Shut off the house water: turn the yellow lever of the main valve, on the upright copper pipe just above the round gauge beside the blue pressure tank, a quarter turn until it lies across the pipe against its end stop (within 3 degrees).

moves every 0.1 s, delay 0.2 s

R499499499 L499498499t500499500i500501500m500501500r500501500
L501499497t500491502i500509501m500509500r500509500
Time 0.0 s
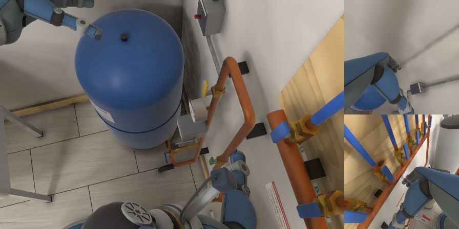C571 R538649260543571556554529421153t526483696i537667699m507668700r478668694e534546169 L449674377593535505517467407154t526517696i537333699m507332700r478331694e343552312

L503499495501500501500t500489502i500512501m500512500r500512500
L509500489502501504500t500484501i500514501m500512500r500512500
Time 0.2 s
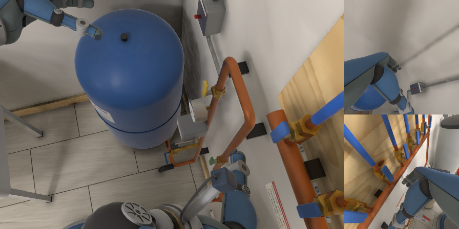C571 R538649259543571556554529421153t526483696i537667699m507668700r478668694e534546169 L449674377593535505517467407154t526517696i537333699m507332700r478332694e343552312

R499498498 L516501483503502506500i500512500m500512500r500512500
L524502476504503509500t500491499i500511500m500512500r500512500
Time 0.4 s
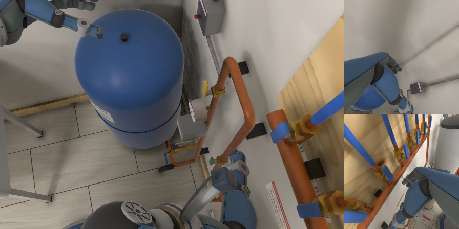C571 R538649260543571556554529421153t526483696i537667699m507668700r478668694e534546169 L450674376593536505517467407143t527510698i537342700m507340700r478340694e343552312

L529504471505503510500t500489500i500511500m500512500r500512500
L532504469506503511500t500488500i500512500m500512500r500512500
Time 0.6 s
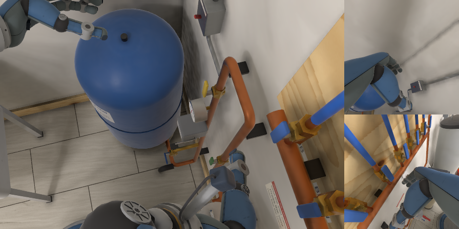C571 R538649260543571556554529421153t526483696i537667699m507668700r478668694e534546169 L453675373592540504517470406122t527499698i537352700m507349699r478349694e348550310

L533506468507503511500t500488500i500511500m500512500r500512500e571493460
L533506469507503512500t500490500i500511500m500512500r500512500e570495455
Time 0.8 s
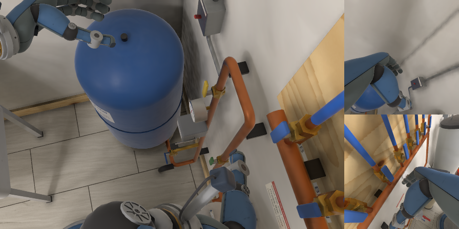C571 R538649259543571556554529421153t526483696i537667699m507668700r478668694e534546169 L457675370590544504517473405113t527495698i537357700m507355699r478355694e357548305

L533506470506504512500t500490500i500512500m500512500r500512500e567499452
L533506471506503512500t500490500i500512500m500512500r500512500e561502452
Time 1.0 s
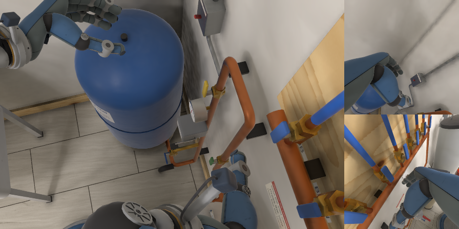C571 R538649259543571556554529421153t526483696i537667699m507668700r478668694e534546169 L464677363586551504517479404094t527485698i537367700m507365700r478365694e368545298

L533507472506504511500t500491500i500505500m500505500r500505500e552505458
R497498500 L532508473506503511500t500492500i500504500m500505500r500505500e543508465
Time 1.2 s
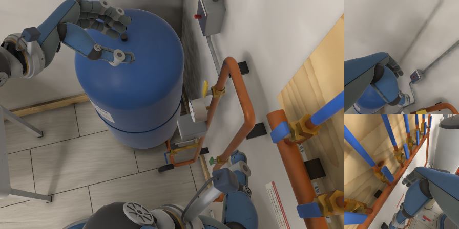C571 R538649259543571555554529421153t526483696i537667699m507668700r478668694e534546169 L470679358582557505517484403080t527479698i537374700m507373700r478372694e380544289

L533508474506504511500t500499500i500503500m500502500e536510470
L534509475506504511500t500490499i500510499m500506499e534512472
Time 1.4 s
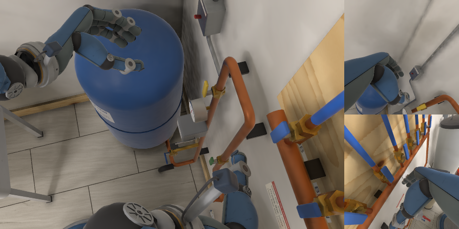C571 R538649259543571556554529421153t526483696i537667699m507668700r478668694e534546169 L474681354579561505516487402071t527475698i537378700m507377700r478376694e389544281

L536510476506504511500t500498500i500502500m500501500e535514472
L537511478506503511500t500489498i500505499m500504499e535517474
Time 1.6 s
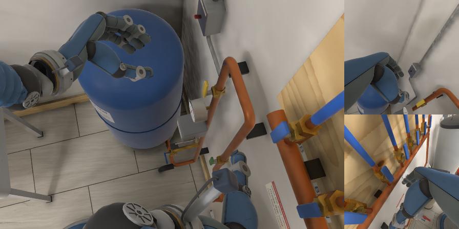C571 R538649259543571556554529421153t526483696i537667699m507668700r478668694e534546169 L481683349574568506514493401066t527472698i537381700m507379700r478379694e396545275

L538513480506504511500t500503500i500495500m500499500e530519483
L534514485506504510500e522520497
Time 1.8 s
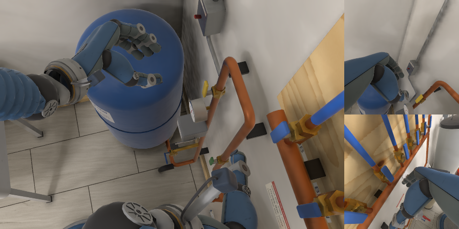C571 R538649259543571556554529421153t526483696i537667699m507668700r478668694e534546169 L487685345569572507513497401059t527467698i537384700m507381699r478379694e401547269

L529513491505503509500m500498501e515520509
L520509496503502506500e509516515
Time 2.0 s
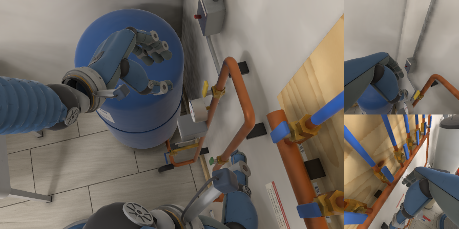C571 R538649259543571556554529421153t526483696i537667699m507668700r478668694e534546169 L494688342564577508511502401058t527466697i537383699m507382699r478379694e407549264

L512506499502502504500e506513515
L505502500e504510512
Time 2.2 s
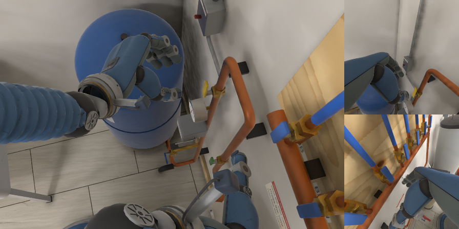C571 R538650259543571556554529421153t526483696i537667699m507668700r478668694e534546169 L498690340560579509509505401063t527469698i537381699m507380699r478379694e410552264

L501500500501501500500e503508509
hold
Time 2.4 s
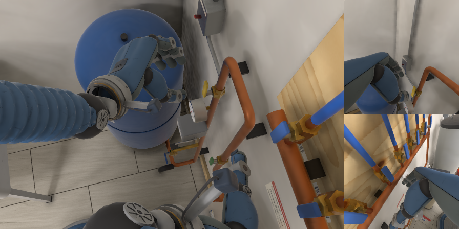C571 R538649259543571556554529421153t526483696i537667699m507668700r478668694e534546169 L501692340557582510508506401064t527470698i537380699m507380700r478379694e411554265

hold
hold
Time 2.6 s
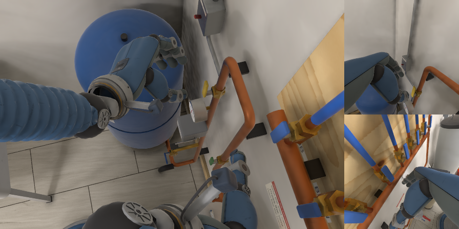C571 R538649259543571556554529421153t526483696i537667699m507668700r478668694e534546169 L502693340557582510508507401064t527470698i537380699m507380700r478379694e410554266

hold
hold
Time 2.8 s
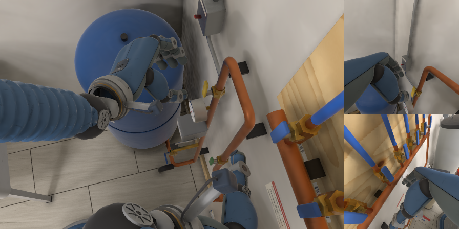C571 R538649259543571556554529421153t526483696i537667699m507668700r478668694e534546169 L502693340557581510508507401064t527470698i537380699m507380700r478379694e410554267

hold
L496497500
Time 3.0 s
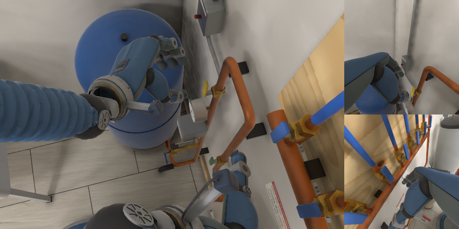C571 R538649259543571556554529421153t526483696i537667699m507668700r478668694e534546169 L502693340557581510508507401064t527470698i537380699m507380700r478379694e410554267

L496496499
hold
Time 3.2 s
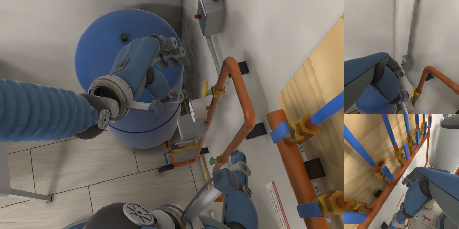C571 R538649259543571556554529421153t526483696i537667699m507668700r478668694e534546169 L502693340557581510508507401064t527470698i537380699m507380700r478379694e410554267

L497498499
hold
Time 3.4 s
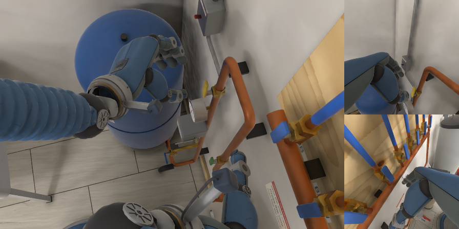C571 R538649259543571556554529421153t526483696i537667699m507668700r478668694e534546169 L502692340557581510508507401064t527470698i537380699m507380700r478379694e410554267

hold
L502501500t500499501i500501501m500502500r500502500e505508506
